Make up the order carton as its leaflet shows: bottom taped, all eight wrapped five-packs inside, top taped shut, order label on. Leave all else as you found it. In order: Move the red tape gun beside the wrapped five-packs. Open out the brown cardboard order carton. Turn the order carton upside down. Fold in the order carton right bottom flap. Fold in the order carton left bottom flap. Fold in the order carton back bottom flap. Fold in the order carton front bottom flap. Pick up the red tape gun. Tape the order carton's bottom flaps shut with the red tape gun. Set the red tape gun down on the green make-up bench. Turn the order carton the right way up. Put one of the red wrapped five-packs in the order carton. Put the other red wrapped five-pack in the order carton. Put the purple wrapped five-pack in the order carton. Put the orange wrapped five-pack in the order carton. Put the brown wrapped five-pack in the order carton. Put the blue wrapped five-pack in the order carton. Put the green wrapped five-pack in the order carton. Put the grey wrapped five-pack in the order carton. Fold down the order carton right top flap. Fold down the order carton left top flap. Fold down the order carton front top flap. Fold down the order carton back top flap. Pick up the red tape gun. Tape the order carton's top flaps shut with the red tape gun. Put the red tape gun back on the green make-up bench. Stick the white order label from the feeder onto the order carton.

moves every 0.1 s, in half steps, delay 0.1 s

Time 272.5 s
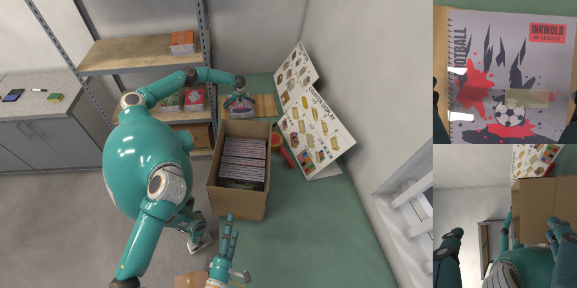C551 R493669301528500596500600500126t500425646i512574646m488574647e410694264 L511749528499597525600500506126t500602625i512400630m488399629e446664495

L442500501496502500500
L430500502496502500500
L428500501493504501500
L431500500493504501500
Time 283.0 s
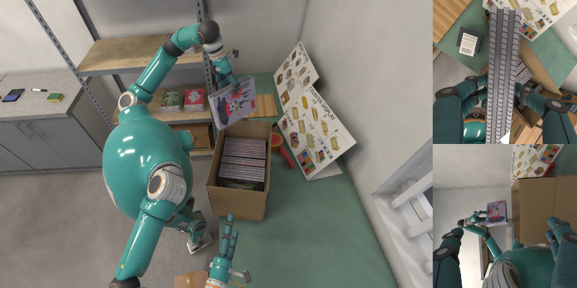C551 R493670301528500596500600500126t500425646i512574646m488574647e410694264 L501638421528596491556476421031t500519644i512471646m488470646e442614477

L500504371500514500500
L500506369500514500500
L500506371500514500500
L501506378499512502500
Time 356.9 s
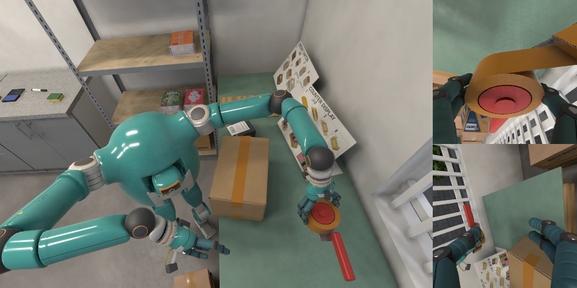C551 R480672285570571487431571514075t500453646i512545646m488545646e367622276 L572692320517594471594493532098t500558646i512445647m488442648e546644409

L596556509496484500500
L592558509496484500500
L583568509496486500500
L572582508496488498500
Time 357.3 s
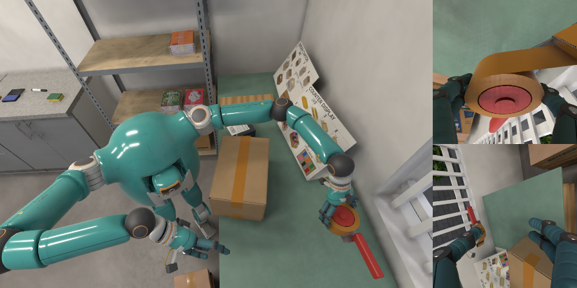C551 R480672285570571487431571514075t500453646i512545646m488545646e367622276 L593705322520593470590495543098t500558646i512445647m488442648e547650406

L556594504496490498500
L544598502496492498500
L535594502498494499500
L529586501498496499500
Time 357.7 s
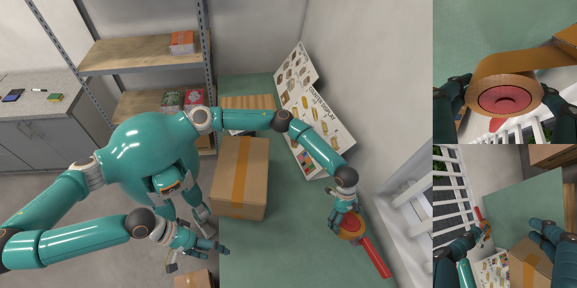C551 R480672285570571487431571514075t500453646i512545646m488545646e367622276 L605726323522593470587495549098t500558646i512445647m488442648e548660400

L518562500
L507538499498498499500
L503526499
L500526500
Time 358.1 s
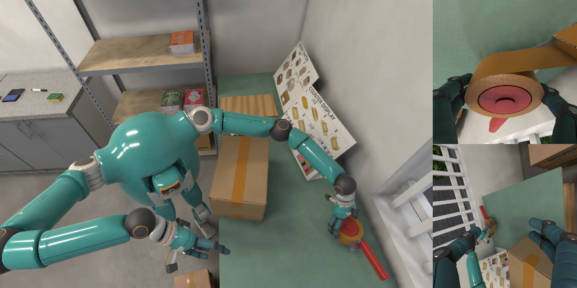C551 R480672285570571487431571514075t500453646i512545646m488545646e367622276 L608739323522593470586495551098t500558646i512445647m488442648e547669396

L499528502
L498526499
L500518500
L500510500
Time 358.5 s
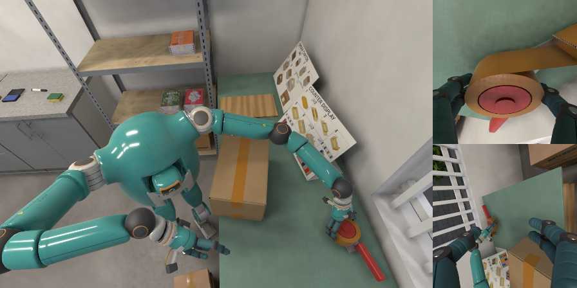C551 R480672285570571487431571514075t500453646i512545646m488545646e367622276 L608745323523593470586495550098t500558646i512445647m488442648e546672394

hold
hold
L499500502
hold
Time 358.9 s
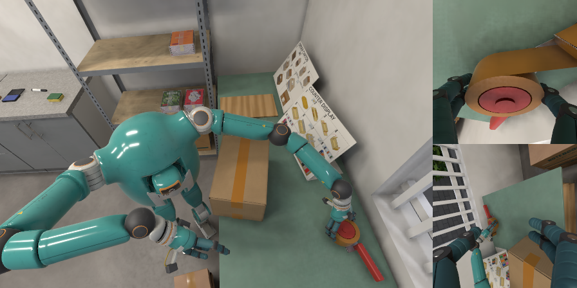C551 R480672285570571487431571514075t500453646i512545646m488545646e367622276 L608746323523593470586495551098t500558646i512445647m488442648e546673394

L500500500500500500500t500480501i500519500m500517501
L500500500t500493501i500506501m500506501
Lt500501500i500499500m500499500
Lt500502500i500498500m500498500
